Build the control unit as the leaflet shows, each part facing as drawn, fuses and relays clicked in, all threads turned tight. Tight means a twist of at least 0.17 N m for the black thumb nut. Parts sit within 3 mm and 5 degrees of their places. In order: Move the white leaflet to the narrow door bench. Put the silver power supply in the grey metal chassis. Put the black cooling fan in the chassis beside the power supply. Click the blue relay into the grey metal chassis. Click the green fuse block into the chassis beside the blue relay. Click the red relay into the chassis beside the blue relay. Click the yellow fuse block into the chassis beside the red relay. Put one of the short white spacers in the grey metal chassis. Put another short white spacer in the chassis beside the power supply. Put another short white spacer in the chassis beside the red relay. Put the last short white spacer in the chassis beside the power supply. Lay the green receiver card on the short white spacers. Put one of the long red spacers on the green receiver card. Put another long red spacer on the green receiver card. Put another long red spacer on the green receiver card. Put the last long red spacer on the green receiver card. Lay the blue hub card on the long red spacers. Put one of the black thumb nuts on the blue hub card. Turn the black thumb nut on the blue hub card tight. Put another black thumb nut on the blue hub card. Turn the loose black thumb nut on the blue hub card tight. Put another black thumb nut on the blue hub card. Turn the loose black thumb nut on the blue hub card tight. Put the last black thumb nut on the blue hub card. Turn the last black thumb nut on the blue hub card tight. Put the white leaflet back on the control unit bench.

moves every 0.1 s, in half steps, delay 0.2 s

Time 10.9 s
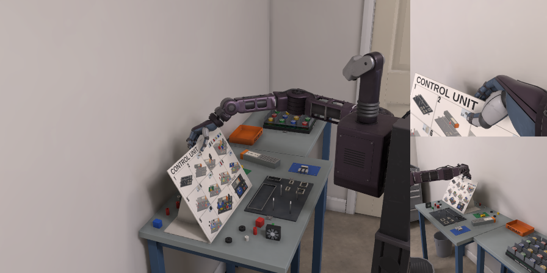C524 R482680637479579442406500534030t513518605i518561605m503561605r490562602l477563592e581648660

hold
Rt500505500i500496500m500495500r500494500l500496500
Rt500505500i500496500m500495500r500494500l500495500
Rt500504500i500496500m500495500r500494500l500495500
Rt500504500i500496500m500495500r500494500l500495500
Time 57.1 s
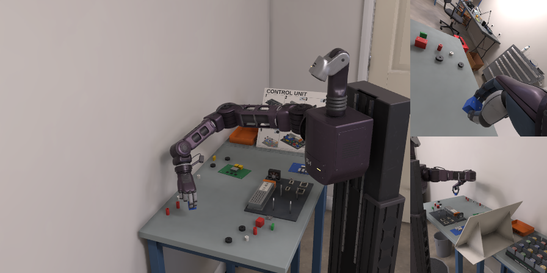C524 R479721607499600500529500404018t513522604i520553606m505553606r492533549l482534544e516662673

R616478507501438498500e512488518
R588484505501458498500
R553490502501476498500r499501499
R525496501
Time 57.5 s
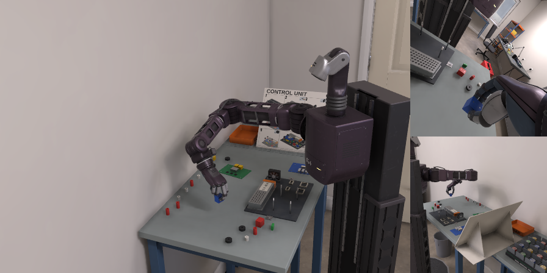C524 R504716609499600500572501431018t513522604i520553606m505553606r492534548l482535543e519660677

R509498498
hold
hold
B500500499
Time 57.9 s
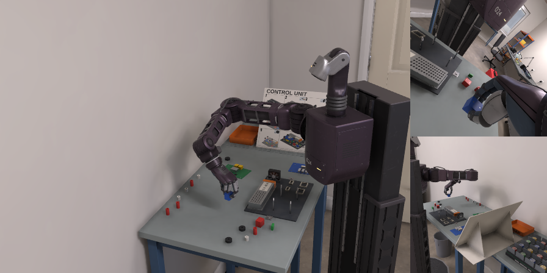C524 R510715609500600500579500439018t513522604i520553606m505553606r491535547l482535543e520660678

B497499493
B492496480
B485493465
B480491453
B475489442
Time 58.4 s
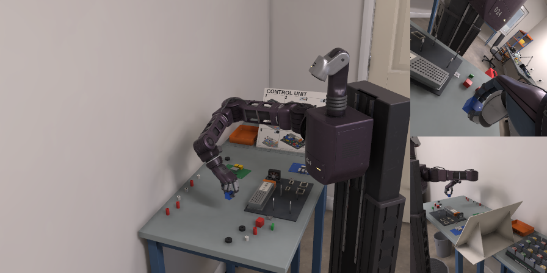C524 R511715612500600500578500437018t513522604i520553606m505553606r491535547l482535543e523660682

B472488434
B470487428
B469487425
B469487426
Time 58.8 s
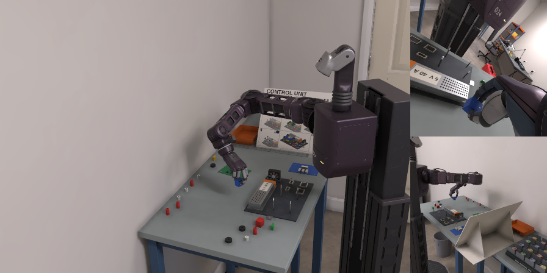C524 R523715637500600500566500425018t513522604i520553606m505553606r491535547l482535543e546660703

B471487431
B474488437
B477490446
B482492458
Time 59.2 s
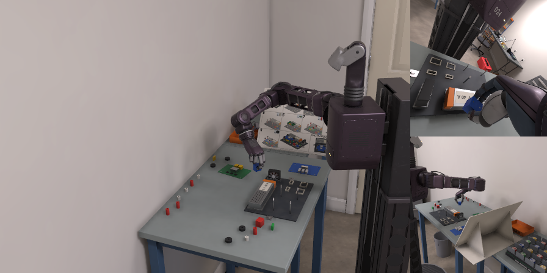C524 R545715664500600500548500412018t513522604i520553606m505553606r491535547l482535543e580660724

B488495472
B495498487
hold
hold
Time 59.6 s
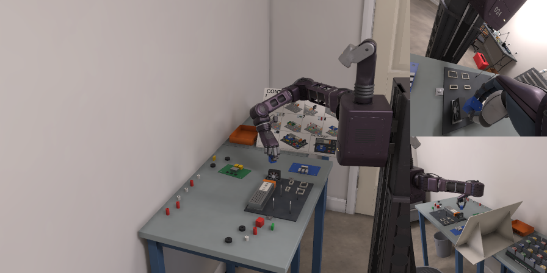C524 R561715678500600500536500407018t513522604i520553606m505553606r491535547l482535543e603660733

hold
hold
hold
hold
